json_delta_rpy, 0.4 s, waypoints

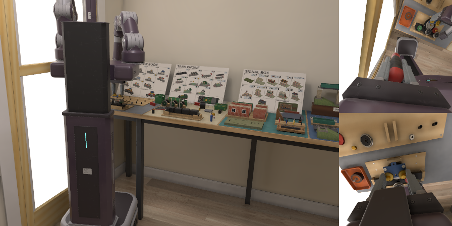R 409 -7 85, 0 1 -100, -28 -96 0, 56. L 263 237 358, -1 0 -100, -13 -99 0, 30. Base. Camera -1618 -545 507, 96 8 -26, 9 -100 3

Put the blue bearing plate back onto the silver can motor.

{"right": {"position": {"x": -14.7, "y": 5.2, "z": -5.5}, "grip": 0.17}, "left": {"position": {"x": -0.2, "y": 0.0, "z": 0.3}, "grip": 0.22}}
